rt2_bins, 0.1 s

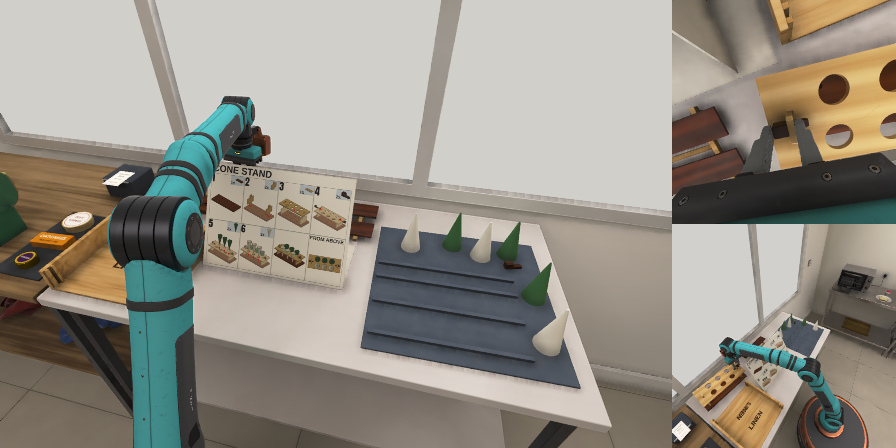R 866 193 116, -9 2 -100, 12 99 0, 29. Camera -16 -319 700, 77 18 -61, 24 -97 1

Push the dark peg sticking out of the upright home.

0 128 129 128 128 128 128 229
